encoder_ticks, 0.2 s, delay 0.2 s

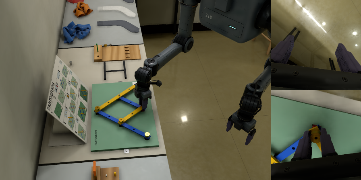R joints -5 0 -6 98 -14 -93 33, 397 -183 58, 0 0 -100, 21 98 0, 23. L joints -31 -3 9 130 14 -99 -23, 242 308 128, 0 0 -100, 0 100 0, 94. Torso joints 536. Base. Camera 1176 670 1220, -48 -56 -67, -76 65 0
1993,2047,1974,3162,1885,986,2425,23,1691,2013,2150,3527,2203,924,1789,94,536,0,0,2048

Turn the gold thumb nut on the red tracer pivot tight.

1997,2064,1906,3160,2150,988,2791,0,1691,2013,2151,3527,2203,923,1789,94,536,0,0,2048
